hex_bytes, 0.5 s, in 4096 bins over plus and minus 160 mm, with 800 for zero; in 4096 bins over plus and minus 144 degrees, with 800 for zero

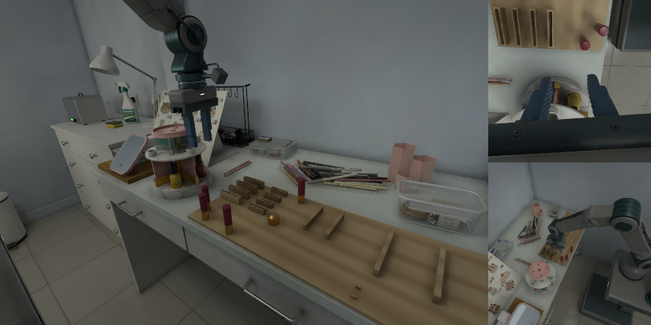R -118 158 563, 0 100 1, -54 1 -84, 42. Base. Camera 349, -2 37 93, 100 7 0

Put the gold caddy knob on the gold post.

D58811A9F7FC80274C9F4800800800
